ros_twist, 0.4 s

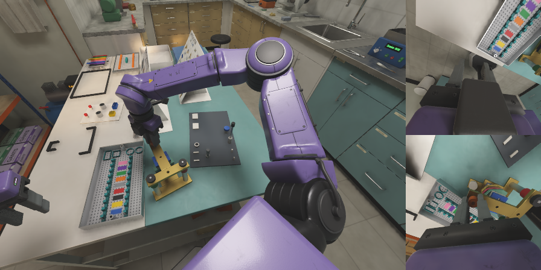R 511 -148 145, 0 0 -100, -92 -40 0, 22. L 454 187 201, 0 0 -100, -16 -99 0, 42. Base. Head -40 49. Camera 110 -50 600, 51 -42 -75, -64 -77 0

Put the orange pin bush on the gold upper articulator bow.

right_twist: {linear: {x: -0.001, y: 0.002, z: -0.009}, angular: {x: 0.00, y: 0.00, z: 0.00}}
right_gripper: {position: 0.017}
left_twist: {linear: {x: 0.000, y: 0.000, z: 0.000}, angular: {x: 0.00, y: 0.00, z: 0.00}}
left_gripper: {position: 0.042}
cmd_vel: {linear: {x: 0.000, y: 0.000}, angular: {z: 0.000}}
head: {pan: 0.00, tilt: 0.00}
